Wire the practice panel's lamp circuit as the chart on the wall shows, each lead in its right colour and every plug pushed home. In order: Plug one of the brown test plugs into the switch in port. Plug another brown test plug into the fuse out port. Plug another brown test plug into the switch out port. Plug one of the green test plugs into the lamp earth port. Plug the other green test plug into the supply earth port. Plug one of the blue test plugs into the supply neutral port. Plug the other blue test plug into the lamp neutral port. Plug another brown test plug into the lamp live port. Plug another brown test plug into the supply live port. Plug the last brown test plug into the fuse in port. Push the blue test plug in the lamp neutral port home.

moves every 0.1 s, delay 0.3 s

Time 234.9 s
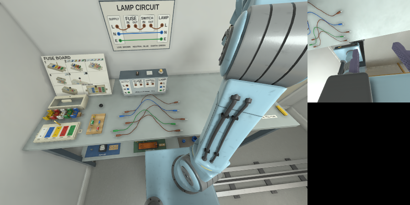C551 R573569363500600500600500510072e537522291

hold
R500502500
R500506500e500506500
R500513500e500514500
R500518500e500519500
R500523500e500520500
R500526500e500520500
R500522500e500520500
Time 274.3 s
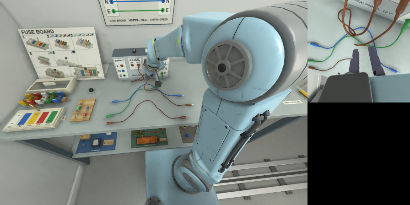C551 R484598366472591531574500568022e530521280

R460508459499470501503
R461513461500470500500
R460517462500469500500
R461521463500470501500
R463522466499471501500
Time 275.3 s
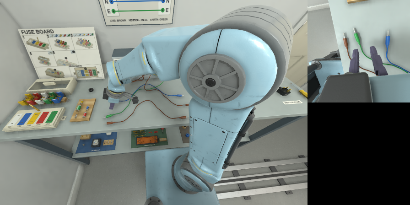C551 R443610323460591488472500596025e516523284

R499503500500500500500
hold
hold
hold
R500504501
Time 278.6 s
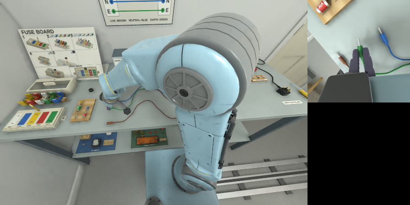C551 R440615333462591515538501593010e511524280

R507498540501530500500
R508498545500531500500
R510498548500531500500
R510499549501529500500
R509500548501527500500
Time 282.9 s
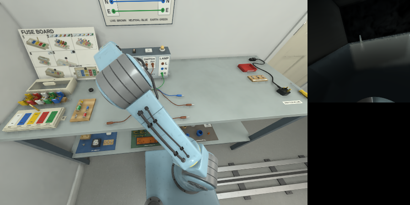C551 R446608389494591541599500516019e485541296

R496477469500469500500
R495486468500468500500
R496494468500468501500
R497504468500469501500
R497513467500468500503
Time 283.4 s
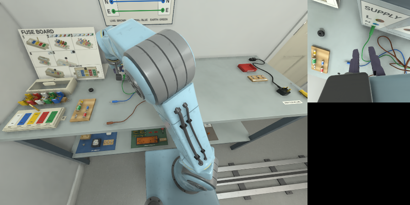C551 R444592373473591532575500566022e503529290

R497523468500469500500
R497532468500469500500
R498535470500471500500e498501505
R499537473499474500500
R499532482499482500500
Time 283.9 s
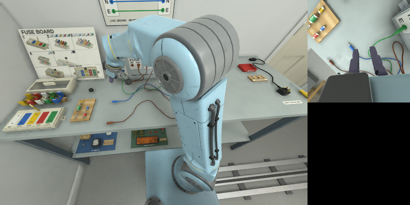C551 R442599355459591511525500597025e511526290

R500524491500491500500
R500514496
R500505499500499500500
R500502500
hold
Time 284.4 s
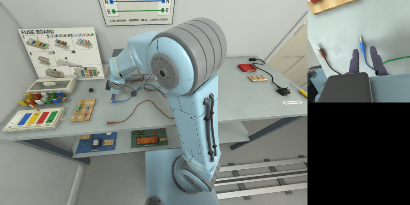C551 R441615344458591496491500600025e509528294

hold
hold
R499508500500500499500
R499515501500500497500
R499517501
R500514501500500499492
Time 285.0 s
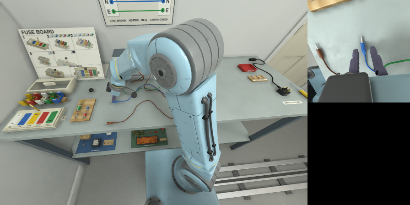C551 R441617345459591496490500599025e508528294

R500508502
R500503503
hold
hold
R500500501501500500484
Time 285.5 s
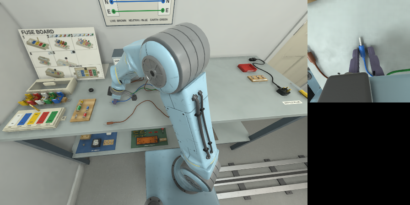C551 R441623345461592495490501599017e505530297

hold
R500500499
hold
hold
hold
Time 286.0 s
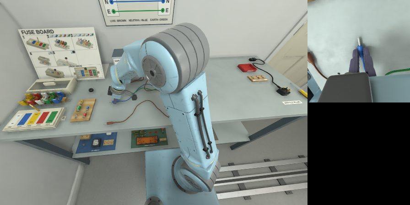C551 R441623346461592496490500599010e505530297

R500493500
R500485501500501500500
R500481502500508500500
R500482504499516500500
R501485506500523501500
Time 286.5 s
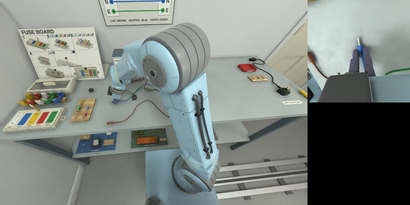C551 R441621345461592496490500600010e506529295

R502490509500527501500
R502492511500529500500
R503493513501529500500
R503492515501529500500e490501486
R504492518500530500500e486503487
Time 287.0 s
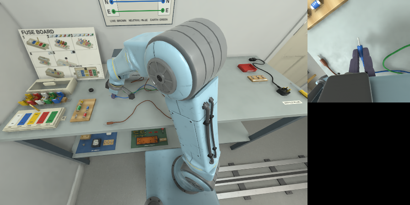C551 R442613349461592511528501596010e507527288

R505492521500530500500e484505490
R506492523501529501500e482506492
R507493525501530501500
R507493527500529500500
R507493530500528500500
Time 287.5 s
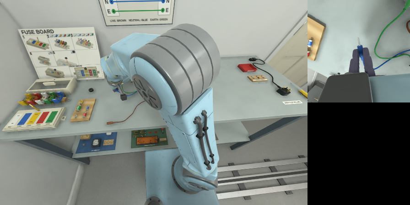C551 R444608359473591531575500566010e500529282

R507494531501527500500
R505498532501521500500
R503503531500513500500
R501504525500506500500
R499502516
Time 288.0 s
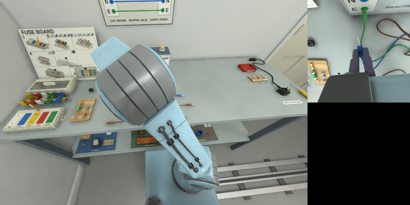C551 R448605375492591541598500518010e486537285

R499500508
R500500504
hold
hold
hold
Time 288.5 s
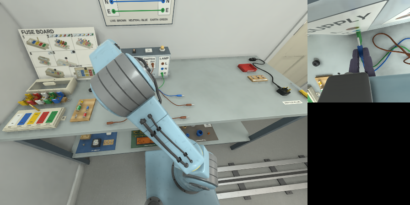C551 R448606385496591542599500510010e482541291

R499499505499501500500
R499499510
R499500512499500500500
R499500511
R499500512
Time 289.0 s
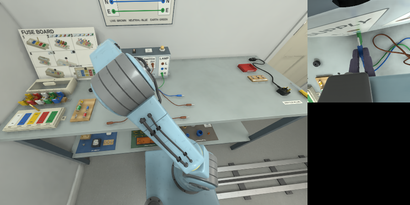C551 R448605386496591541600500510010e482542293

R499500513500500500500
R499500512
R499501514
hold
hold
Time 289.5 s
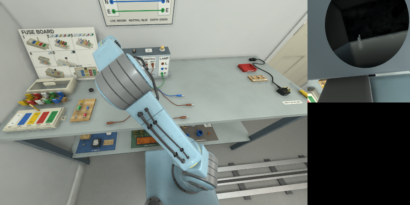C551 R447605392496592539600500509010e480545298

hold
R500501505
R500501500
R500501499
hold
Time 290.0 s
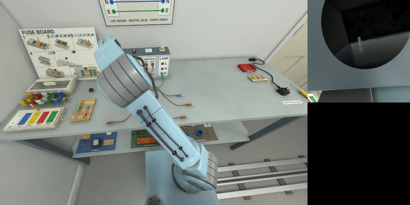C551 R447605392496592539600500509010e480545299

hold
R500500499500500500510
R500500499500500500509
hold
hold
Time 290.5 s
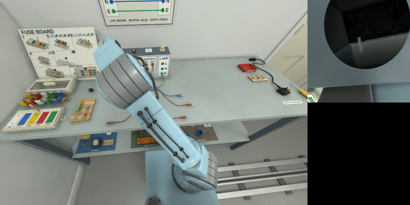C551 R447606392496591541600500510012e481544297

R499496499
R497489498
R505483493500504500500
R521481487500511500500e505490482
R537481482500518500500
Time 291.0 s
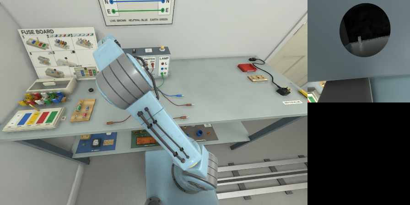C551 R447602391496591541600500509019e481544297

R547483478500522499500
R553485477500525499503
R554489477500526500500
R556494478500527500500
R559497478500529499500e506493480
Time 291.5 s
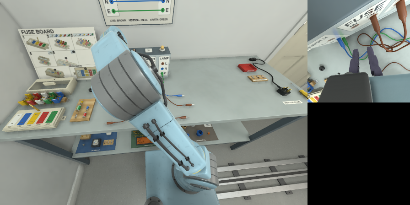C551 R467594381510591540597500476022e487536284

R558503481500529499500e501497485
R558509482500529499500e498500491
R559515485500529499503e495503498
R557520487500528499500e491506505
R556524489500527499500
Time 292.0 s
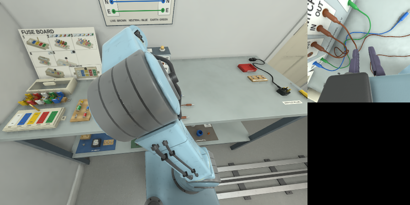C551 R501595370530591529568501427022e491532275

R552526490500526499500
R547528492499524500500
R539527493499520500500
R528523495500514499500
R514518497500507499500
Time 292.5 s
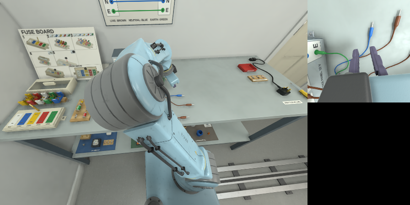C551 R527607364540591512529500404025e486536283

R506512499500503500500
R502506500
hold
hold
R500505499500500501500
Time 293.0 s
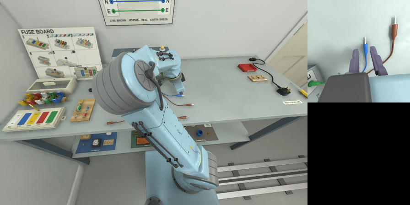C551 R535616363542591506515500401025e483540290

R499510497500500502500
R499514497500500502500
R500515497500500502500
R500513498
R500510499499500501492
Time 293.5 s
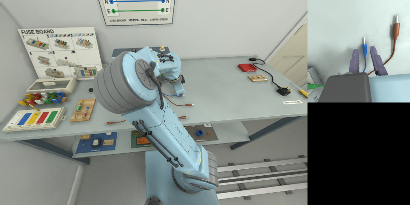C551 R535620362540591506515500401025e484540291

R500506498
R501504497
R501504496500500500481
hold
hold
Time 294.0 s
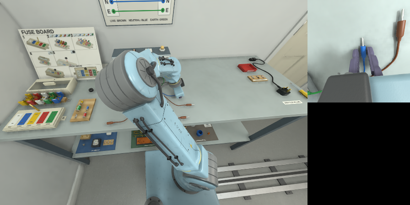C551 R535623361539592506515500401017e484540292

hold
hold
hold
hold
hold
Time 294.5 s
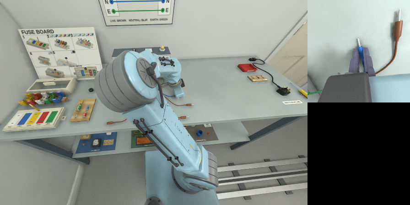C551 R535623361539592506515500401010e484540292

R500496501
R500488501500498500500
R499481502500489500500
R497481504500480499500
R495484507501474499500
R492488509501470499500
R490490510500469499500
R487490512500468500500
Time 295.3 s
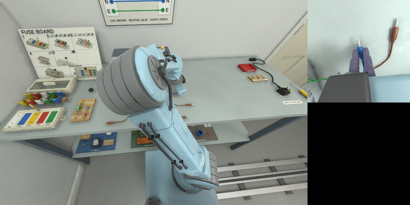C551 R534615362537592514536500407010e492533284

R485490515501468500500
R482490517501469500500
R479490519501469500500
R477490521501468500500
R475491522501469500500
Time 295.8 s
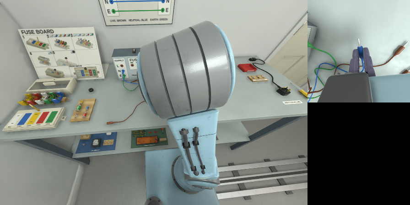C551 R527610369523591533583500444010e511524280

R474492524501470500500
R477496528501476500500
R483501530500484501500
R490503525500491501500
R496502518
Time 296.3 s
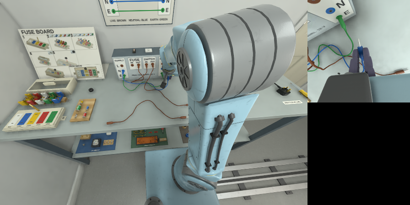C551 R513605383500591542600499502010e518524288

R499501510
hold
hold
R500500500
hold
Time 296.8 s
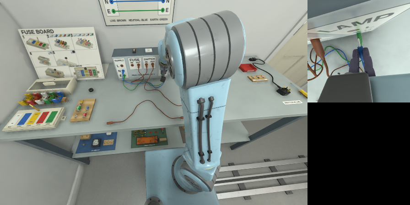C551 R510606391495591542599500510010e515527295

hold
R499500505499500500500
R498500509497500500500
R498501511
R499501511
R499500511
R499500511
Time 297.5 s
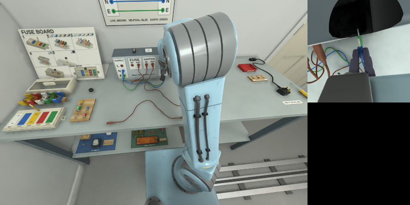C551 R509606394496592539599500510010e513528299

R499500511
R499501512
R499501511
hold
hold
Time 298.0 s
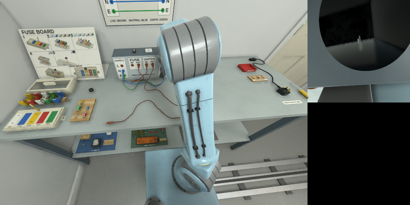C551 R509605399496592539600501510010e512530303

R500501503
R500501498e496500498
R501501497499500499500e496500498
hold
hold
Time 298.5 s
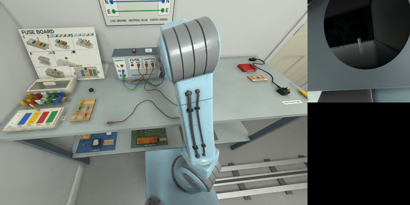C551 R509606398495591540599501510010e511530301

R500500500500500500500
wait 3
R500500500500500500510
R500500500500500500509
hold
hold
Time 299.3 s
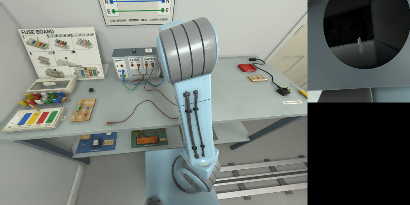C551 R509606398496592540599500510010e511530301

hold
R499494498
R498487495499501500500
R504481486499508500500
R512480478500517500503
R520480471501524500500
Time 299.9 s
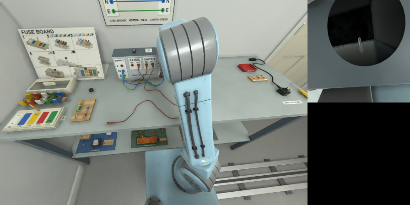C551 R509604398496592540599500510019e511529300

R523484469501528500500
R525489467500530500500
R525494467500530499500e499495475
R525499466500531499500e494498477
R525504465500532499500e491500479
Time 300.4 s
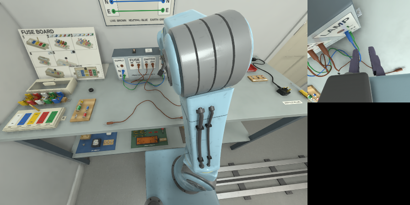C551 R519594382513591538594501466022e515524284

R527511464500532499503e483503483
R526516463500532499500e474507486
R526522462500533500500
R526527463500532500500
R523530466500529499500
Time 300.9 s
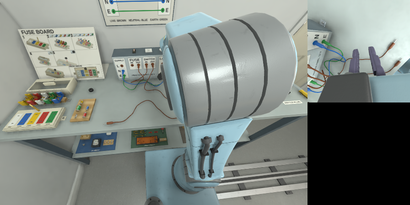C551 R532596365532591526563500423025e508525273

R519531471499525499500
R513526480499517500500
R507520490500509500500
R503512496
R501506499
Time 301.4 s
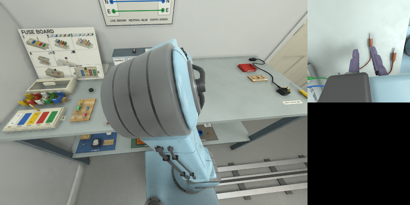C551 R544611347542591506515500401025e494530276

R500501500500500500500
hold
hold
R500501499
R500504498499501501500
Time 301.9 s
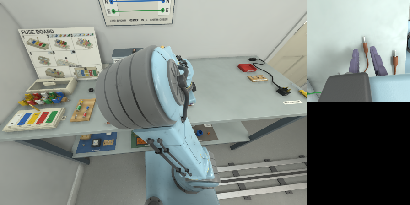C551 R545616346542591505510500401025e493531278

R501508496499502502500
R501512496500502502500
R500513497500502502500
R500511499
R500509499500500501492
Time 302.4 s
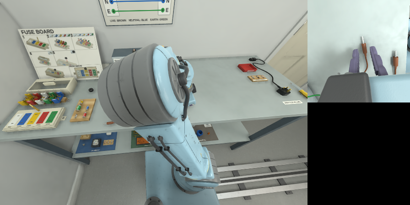C551 R545619344540592503508500400025e493531279

R500505498500500500500
R501502497
R500500498
hold
hold
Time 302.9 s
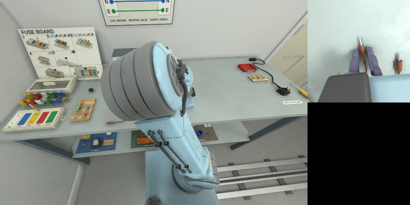C551 R546623343539592502507500400016e493532281

R500500500500500500483
hold
hold
hold
hold
